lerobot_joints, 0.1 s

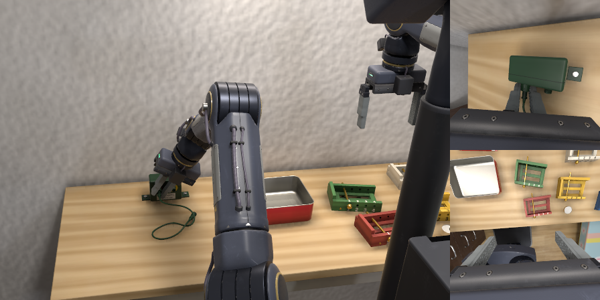R joints -11 10 12 82 -21 97 22, 404 -189 322, 0 0 -100, 0 -100 0, 110. L joints -21 55 -32 74 -32 48 19, 628 293 43, 21 48 -85, 0 -87 -49, 15. Torso joints 423. Base. Camera -542 376 798, 86 -19 -47, -20 -98 3
{"right_j1.pos": -10.9, "right_j2.pos": 9.5, "right_j3.pos": 12.3, "right_j4.pos": 82.0, "right_j5.pos": -20.6, "right_j6.pos": 96.5, "right_j7.pos": 22.3, "right_grip.pos": 100, "left_j1.pos": -20.6, "left_j2.pos": 55.3, "left_j3.pos": -31.6, "left_j4.pos": 73.5, "left_j5.pos": -32.1, "left_j6.pos": 48.1, "left_j7.pos": 18.6, "left_grip.pos": 14, "t1.pos": 423.0, "forward.pos": 0.0, "left.pos": 0.0, "turn_left.pos": 0.0}

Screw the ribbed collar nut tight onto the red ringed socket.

{"right_j1.pos": -10.9, "right_j2.pos": 9.5, "right_j3.pos": 12.3, "right_j4.pos": 82.0, "right_j5.pos": -20.5, "right_j6.pos": 96.5, "right_j7.pos": 22.3, "right_grip.pos": 100, "left_j1.pos": -29.9, "left_j2.pos": 66.7, "left_j3.pos": -42.0, "left_j4.pos": 72.7, "left_j5.pos": -41.0, "left_j6.pos": 52.1, "left_j7.pos": 29.6, "left_grip.pos": 9, "t1.pos": 423.0, "forward.pos": 0.0, "left.pos": -0.1, "turn_left.pos": 0.0}
